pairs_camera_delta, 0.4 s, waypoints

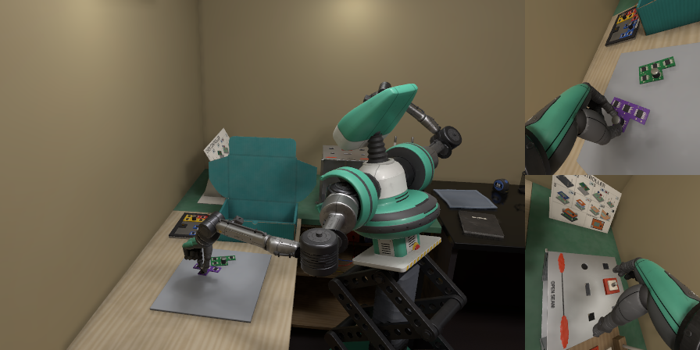R 416 -188 1899, -1 94 35, -72 -25 65, 96, tips 15 -12 123, 21 106 124, 4 106 125, -13 107 122, -28 104 102. L -192 292 1382, 0 94 34, 59 28 -76, 6, tips 15 -30 125, 16 -59 126, 7 -44 67, -10 -41 59, -21 -41 53. Base. Camera 828, 1 -94 -34

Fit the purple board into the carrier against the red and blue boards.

R: position x=+0 y=+0 z=+0 | L: position x=-48 y=-35 z=+95 rotation rx=+0.6 ry=-2.0 rz=-0.7 grip=-6 thumb thumb_x=+2 thumb_y=-13 thumb_z=-4 index index_x=+2 index_y=+12 index_z=-4 middle middle_x=+0 middle_y=-1 middle_z=-2 ring ring_x=+0 ring_y=-1 ring_z=-2 little little_x=+0 little_y=-1 little_z=-2 | base forward=+0 left=+0 turn_left=+0.0
